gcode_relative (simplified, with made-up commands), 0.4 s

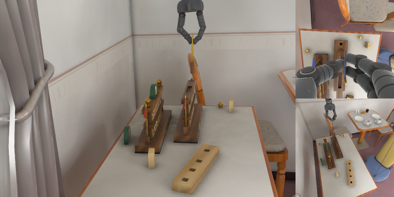R 609 -659 323, -6 3 -100, -95 32 7, 0, tips 0 -10 175, 15 9 177, -15 9 177. Base. Camera 979 854 541, -10 -95 -29, -99 12 -5

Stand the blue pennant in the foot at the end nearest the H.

G91 G1 X-1.6 Y-17.5 Z-86.0 A0.2 B0.0 C0.5 S0.0
